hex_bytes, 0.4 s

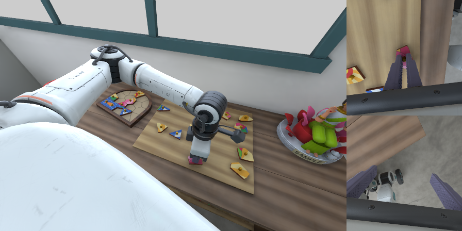R 443 310 -88, 0 100 0, 49 0 -87, 128. L 85 460 212, 0 100 0, -28 0 -96, 10. Base. Head 36 47. Camera 495, 0 73 68, 100 0 0

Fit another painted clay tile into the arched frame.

80080080080080080000071178E69480180385EF3E800800800800800
